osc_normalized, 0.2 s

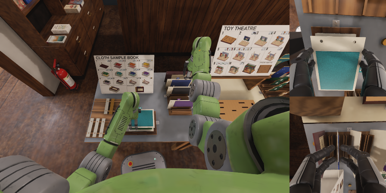R 597 -410 973, 0 0 -100, -99 16 0, 12, tips 19 -14 147, 18 14 147, -18 14 146, -18 -14 147. L 385 9 879, 0 1 -100, 99 -17 0, 124, tips 18 70 148, 18 -70 147, -18 -70 147, -18 69 148. Base. Head -10 60. Camera 100 -13 1648, 49 -9 -87, -17 -98 0

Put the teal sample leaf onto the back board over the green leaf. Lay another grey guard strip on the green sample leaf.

[0.000, 0.000, 0.000, 0.000, 0.000, 0.000, 0.81, 0.000, 0.000, 0.000, 0.000, 0.000, 0.000, 0.000, 0.000, 0.000, 0.000, 0.000, 0.000, -0.010, 0.004, -0.005, 0.000, 0.000, 0.000, -0.73, 0.000, 0.000, 0.000, 0.000, 0.000, 0.000, 0.000, 0.000, 0.000, 0.000, 0.000, 0.000, 0.000, 0.000, 0.000, 0.000, 0.000]
